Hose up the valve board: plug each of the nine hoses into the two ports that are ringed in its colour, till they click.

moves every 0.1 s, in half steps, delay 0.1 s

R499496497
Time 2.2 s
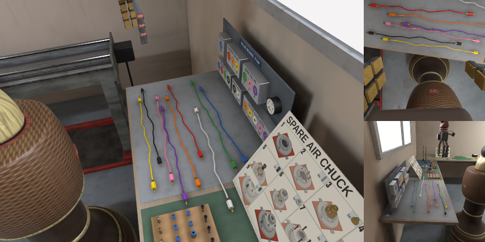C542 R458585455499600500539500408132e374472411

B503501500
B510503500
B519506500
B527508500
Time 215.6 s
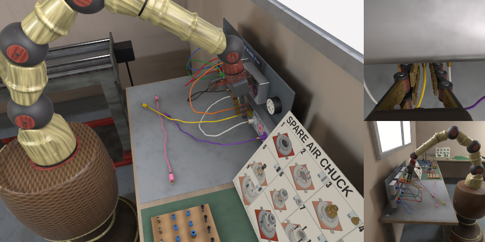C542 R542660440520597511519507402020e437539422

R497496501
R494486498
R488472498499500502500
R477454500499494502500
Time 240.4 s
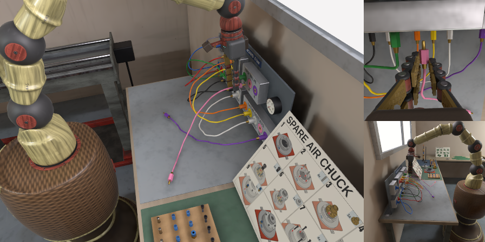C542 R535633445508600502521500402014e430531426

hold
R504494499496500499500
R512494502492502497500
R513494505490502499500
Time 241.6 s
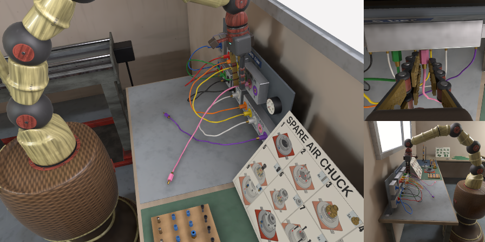C542 R541632447509600496520494402014e435535429

R527488503511500493500
R529488502513500492500
R531488503513500492500
R529488502512500491500
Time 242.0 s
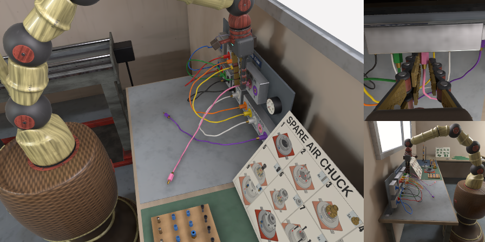C542 R541632447508600503521501402014e437536427

R521488501511502493500
R513490500508502494500
R503494497503502497500
R497496497501502498500
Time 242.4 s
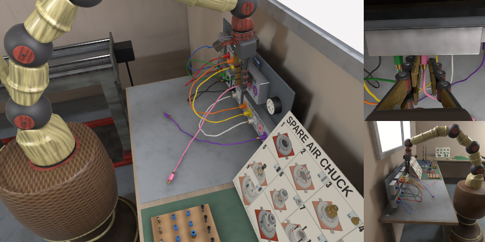C542 R542632447506599508521507402013e438537426

R493498495500502500500
hold
R497498497
hold
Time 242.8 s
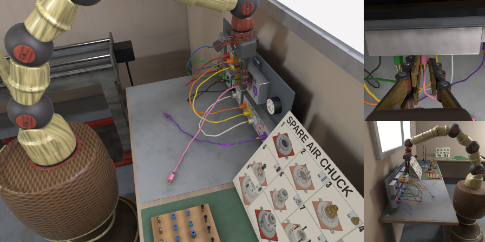C542 R542632447506599508521507402013e437536425

hold
R497498497500502500513
hold
hold
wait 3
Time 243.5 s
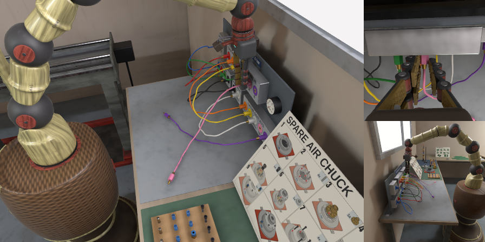C542 R542632447506599508521507402016e437536425

R496496499500500500500
hold
R497490501
R496478499
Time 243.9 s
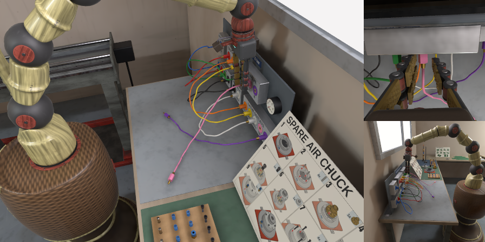C542 R542632446506599508520507402027e436535425

R486466491500504500500
R471460481501508498500
R456464474501518498500
R447474469501528498500
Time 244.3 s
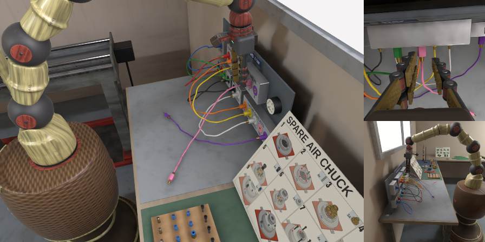C542 R539627444507599508517507402027e432532424

R446488468501534498500
R447494469500538500500
R449496469500538500500
R450498467501538498500
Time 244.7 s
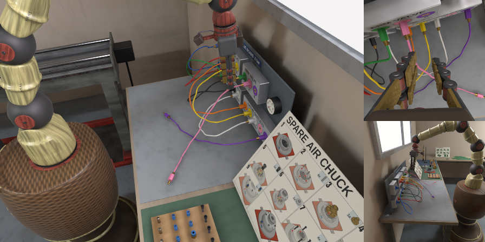C542 R527624436511599506490507401027e418524420

R448500467501538498500
R448502467500538500500
R450506467498538499500
R450508467498538499500
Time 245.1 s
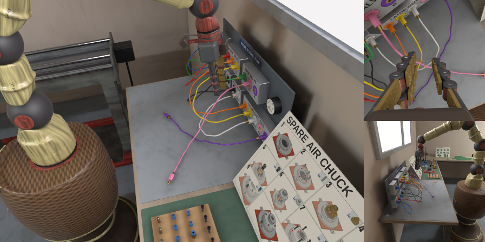C542 R517625430513599503465508407027e409521419

R450510467500538500500
R450510467501536498500
R452512468499536497500
R452516468498538499500
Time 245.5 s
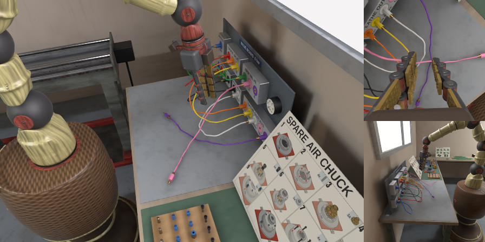C542 R506628422515599499438508422027e398518417

R452518468498538499500
R454520467498538499500
R454522467498538499500
R456526467498538499500
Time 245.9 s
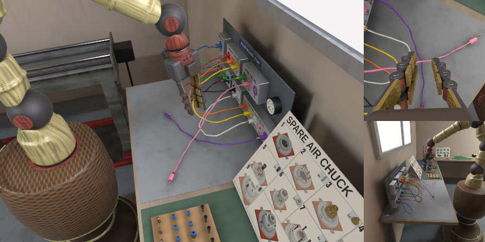C542 R496632415515599493418508443027e391517416

R458528468498538499500
R459530471498538499500
R461532471498536499500
R464534470498536499500
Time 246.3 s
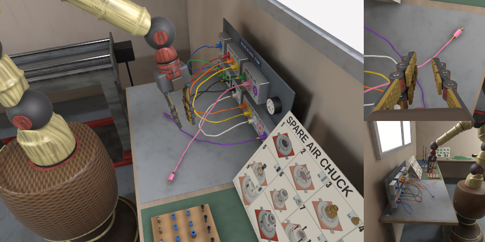C542 R488639409513598488407508465027e389517415

R466538471498538499500
R470542472498538499500
R473544474497538501500
R475546476497538501500
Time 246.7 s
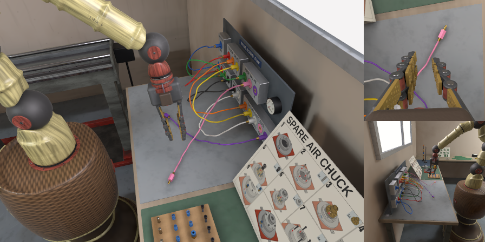C542 R481649402509598483400509496027e391519415

R478548477498538499500
R480550478498538499500
R486552480498534499500
R490558481498530499500
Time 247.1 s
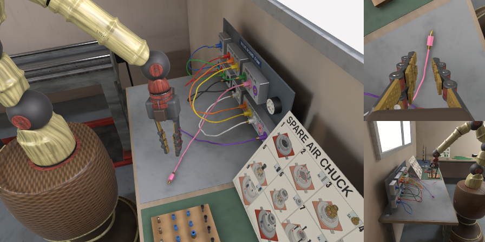C542 R477658397504598480403508522027e395521414

R493554485500522500500
R494542487500510500500
R496524492
hold
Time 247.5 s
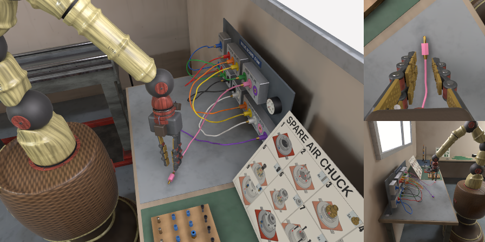C542 R476670394500598480407508537027e404526413

R497498501
hold
hold
R498508499500500500495
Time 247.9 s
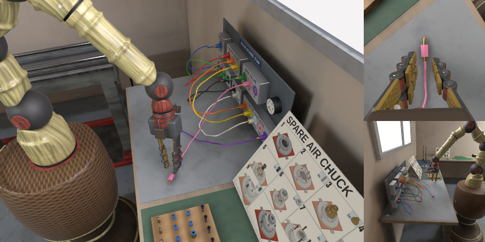C542 R475672394501598479407508537027e405526413

R497520497
R496530494498498499500
R498532493
R500524494501500498500
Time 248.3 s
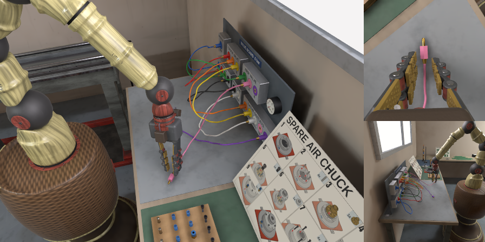C542 R475676393500598479407508536025e407528412

R498514495
hold
R498500499498500499478
hold
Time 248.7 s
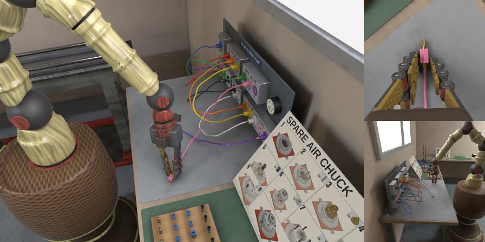C542 R475680392501598479407509537021e410530412

hold
hold
hold
hold
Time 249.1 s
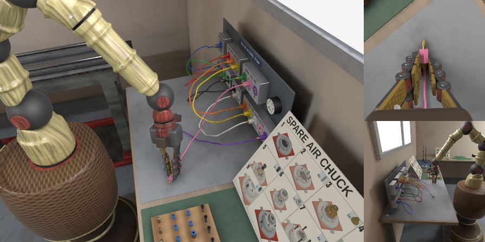C542 R475680392501598479407509536013e410530412

hold
hold
hold
hold
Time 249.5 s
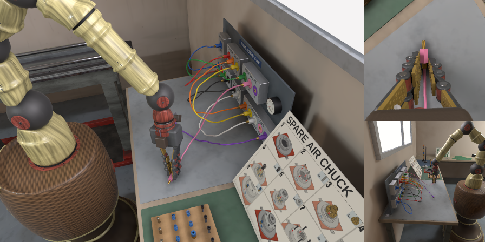C542 R475680392501598479407509536012e410530412

R497486503
R500470506500498500500
R511450510500492500500
R521440514500484500500
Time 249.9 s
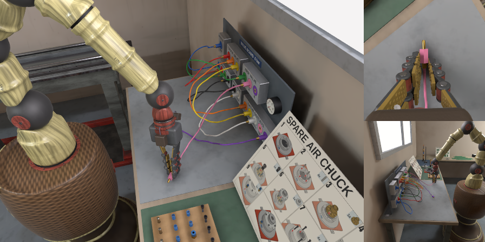C542 R476676393502598479407509535012e406528413

R529442514500474500500
R529452513500466500500
R533460510500462500500
R533462510500462500500
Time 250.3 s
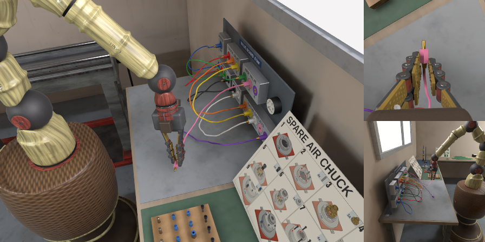C542 R481666396505598479402509518012e403525413

R533462510500464500500
R532462511500464500500
R532464511500462500500
R535466510500462500500
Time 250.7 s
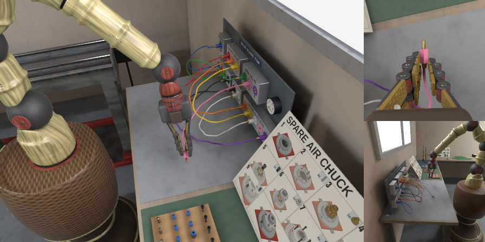C542 R490657398511598482401509487012e401522414

R536466511500464500500
R536466511498464499500
R536468511498464499500
R536468513500462500500
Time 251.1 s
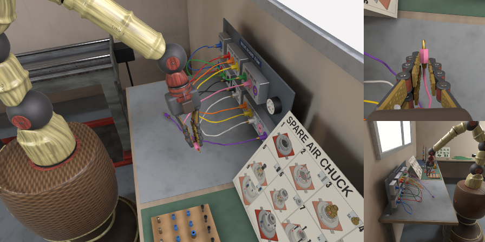C542 R497652401515598485407509463012e402521414

R538470513501462498500
R540470512501464498500
R538476512500464500500
R542476513500464500500
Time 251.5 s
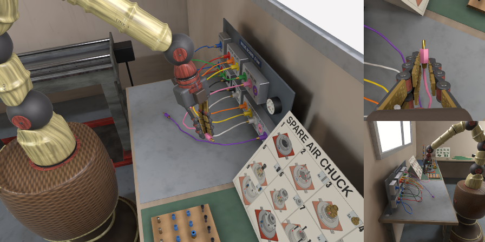C542 R507645404519598490423509436012e405521414

R541478515500462500500
R541482515499462497500
R543484515499464497500
R543488515501464498500
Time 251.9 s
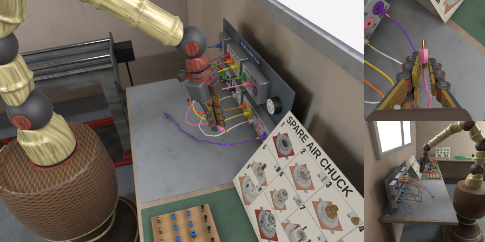C542 R516642407521598496444508417012e411523413

R545496516500462500500
R545502516500462500500
R543508515501464498500
R539514516501464498500
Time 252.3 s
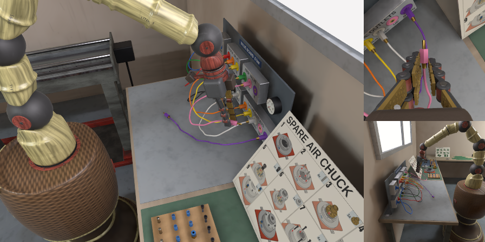C542 R527642411521598502470508405012e419526413

R533522514499462497500
R531528515499462497500
R527534514501464498500
R521540512501464498500
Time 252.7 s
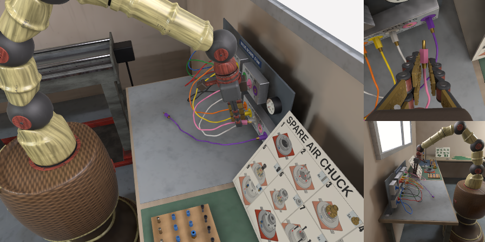C542 R534647414521598507494508401012e426530413

R518546510501468498500
R518550510500474500500
R512542508498484499500
R506530506
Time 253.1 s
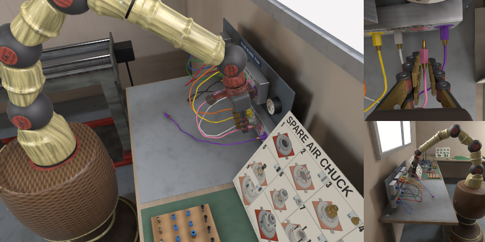C542 R539657416518598512518509402012e435537412

R501510504501498498500
R497500503
hold
hold
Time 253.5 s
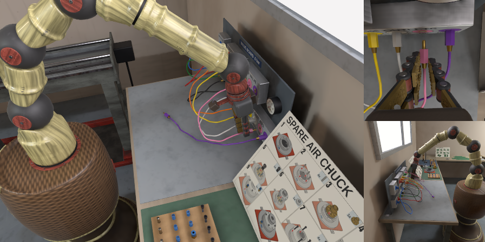C542 R540662417519597513521509403012e437539412

hold
R503494503496498499500
R511492506492498499500
R513492507490498499500
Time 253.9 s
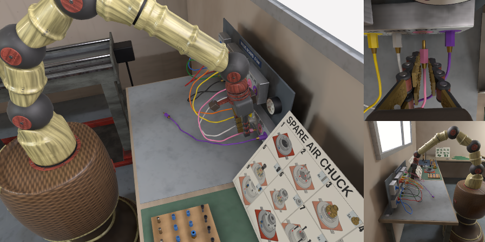C542 R541661417519598511522507403012e437539412

R511494506491500497500
R509496503494500498500
R509494503
R512494502
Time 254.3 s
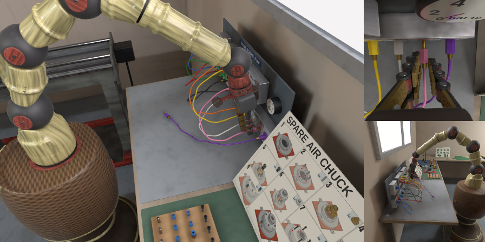C542 R544661418520598506522502403012e439540414

R514494503501500498500
R518492502502500494500
R525488502503502492500
R525486502506502494500
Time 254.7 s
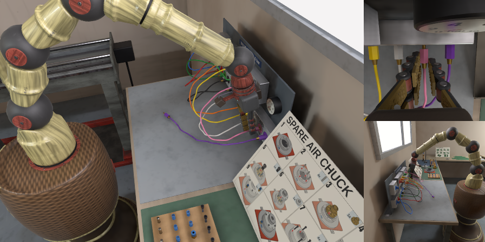C542 R546661418519598507522503403012e441541414

R529484502509502493500
R532484501512502491500
R532484501512502491500
R532484501512502489500
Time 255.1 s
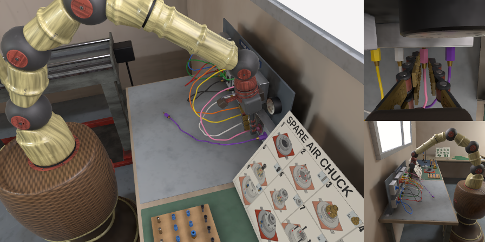C542 R546661418518597514522510403012e443543413

R523486500510502491500
R515490501506502494500
R504494499503500497500
R498498499501500498500
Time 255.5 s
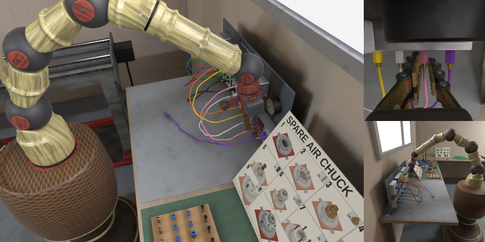C542 R547661418517597519522515404012e444544411

R492500499500500500500
R494500500
R496498501
hold
